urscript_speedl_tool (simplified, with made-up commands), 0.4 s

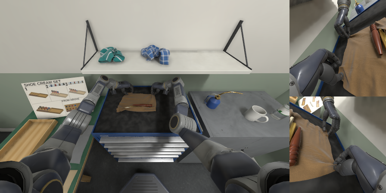R 70 567 586, -25 96 13, -80 -28 54, 0, tips 14 40 125, 21 53 126, 3 47 125, -12 47 122, -27 49 109. L -129 560 590, 22 96 18, -85 28 -45, 27, tips 15 -26 124, 21 -68 126, 4 -67 125, -12 -67 122, -28 -70 110. Base. Head 0 46. Camera 1549, 0 72 70, 100 0 0

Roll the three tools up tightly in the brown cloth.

right: speedl(in_tool([0.000, 0.000, 0.000, 0.00, 0.00, 0.00]), a=5)
right: rq_move(255)
right: set_thumb([0.000, 0.000, 0.000])
right: set_index([0.000, 0.000, 0.000])
right: set_middle([0.000, 0.000, 0.000])
right: set_ring([0.000, 0.000, 0.000])
right: set_little([0.000, 0.000, 0.000])
left: speedl(in_tool([0.000, 0.025, -0.007, 0.00, 0.00, 0.00]), a=5)
left: rq_move(184)
left: set_thumb([0.000, 0.000, 0.000])
left: set_index([0.000, 0.000, 0.000])
left: set_middle([0.000, 0.000, 0.000])
left: set_ring([0.000, 0.000, 0.000])
left: set_little([0.000, 0.000, 0.000])
set_base([0.000, 0.000, 0.000])
set_head([0.00, 0.00])
